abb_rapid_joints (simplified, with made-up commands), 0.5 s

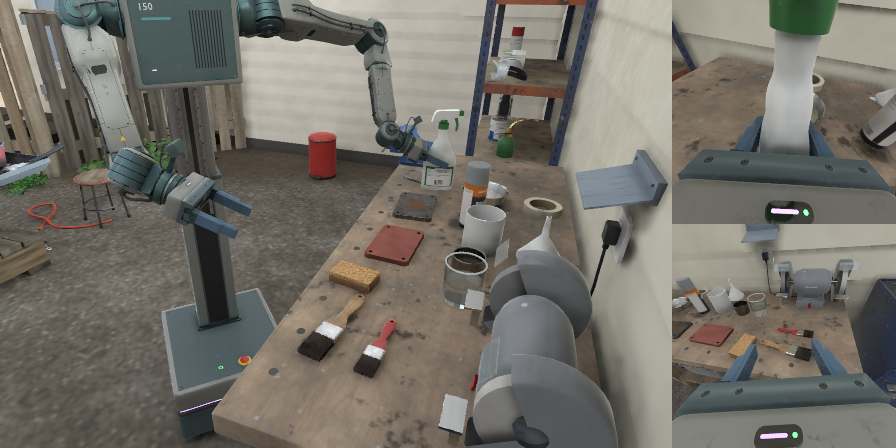R joints 30 -7 82 47 -73 124, 729 -17 247, 46 78 -42, 86 -51 0, 78. L joints -53 74 100 -23 -61 134, 323 756 117, 48 78 -40, 85 -53 0, 56. Torso joints 945. Camera 1488 -153 633, -81 36 -47, 40 91 0
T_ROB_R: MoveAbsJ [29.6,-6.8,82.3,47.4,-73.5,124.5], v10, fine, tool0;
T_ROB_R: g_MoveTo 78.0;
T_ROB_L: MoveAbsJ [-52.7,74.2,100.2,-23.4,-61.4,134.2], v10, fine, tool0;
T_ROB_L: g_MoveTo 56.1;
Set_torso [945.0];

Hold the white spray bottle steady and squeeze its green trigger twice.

T_ROB_R: MoveAbsJ [29.5,-6.7,82.4,47.6,-73.5,124.5], v10, fine, tool0;
T_ROB_L: MoveAbsJ [-52.5,74.9,101.2,-21.1,-63.9,134.0], v20, fine, tool0;
T_ROB_L: g_MoveTo 47.7;
